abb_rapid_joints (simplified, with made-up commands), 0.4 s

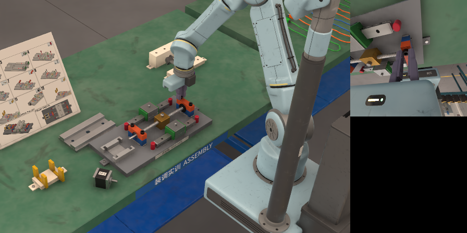R joints 23 31 33 123 -38 39 -160, 474 22 79, 0 1 -100, -1 -100 -1, 10. Torso joints 526. Base. Camera -554 1141 1217, 53 -56 -63, -70 -71 4
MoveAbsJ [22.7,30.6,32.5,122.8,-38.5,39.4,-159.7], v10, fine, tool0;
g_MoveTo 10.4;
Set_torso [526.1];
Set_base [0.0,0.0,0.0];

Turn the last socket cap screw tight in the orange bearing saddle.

MoveAbsJ [19.6,29.6,28.5,123.2,-34.7,37.8,-145.8], v40, fine, tool0;
g_MoveTo 0.4;
Set_base [0.0,-0.2,0.0];
